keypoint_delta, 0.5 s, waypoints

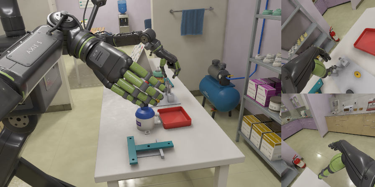R 8 169 443, 70 66 28, 36 0 -93, 96, tips 15 -12 123, 21 106 124, 4 106 125, -13 107 122, -28 104 102. L 124 362 1018, 1 100 1, -97 1 22, 27, tips 16 -28 124, 23 -69 125, 6 -71 125, -10 -40 65, -21 -39 59. Base. Camera 497, -2 41 91, 100 6 0

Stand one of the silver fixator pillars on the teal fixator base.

R499500501501499500501499500t500500500i500500500r500500500 L500510501493500501506500498t499506501i501498500m500499500r500500501l499500501 B500500500
